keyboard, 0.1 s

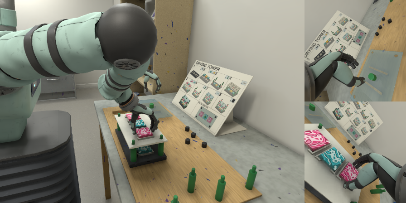R -21 339 586, 1 100 1, 93 -2 37, 53, tips 12 7 105, 20 72 106, 6 72 106. L 6 318 969, 0 100 0, -99 0 10, 37, tips 13 -15 104, 20 -64 105, 5 -64 105. Base. Camera 450, 1 37 93, 100 -3 0

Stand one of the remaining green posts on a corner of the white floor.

R> d2 r7 s2 x1 thumb 0 6 0 index 0 -6 0 middle 0 -8 0 L> x1
